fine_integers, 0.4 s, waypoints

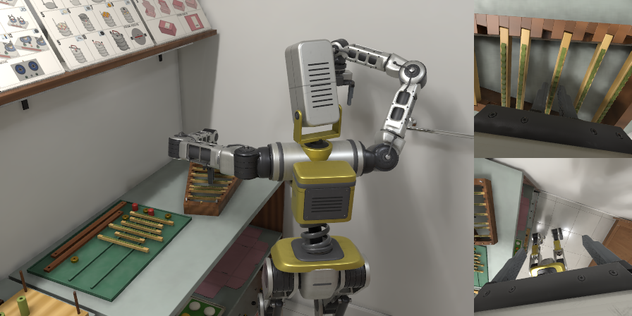R 376 -147 433, 0 0 -100, 0 -100 0, 110. L 506 338 51, 0 0 -100, 98 -21 0, 21. Base. Camera -1227 342 960, 90 -6 -42, -7 -100 -1
37572,-14743,43344,-31409,1,5,11000,50592,33772,5057,24450,19701,23,2070,0,0,0

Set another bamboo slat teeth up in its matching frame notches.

37529,-14726,43356,-31409,1,5,11000,48671,34917,9057,24438,19697,6,2070,73,0,-2
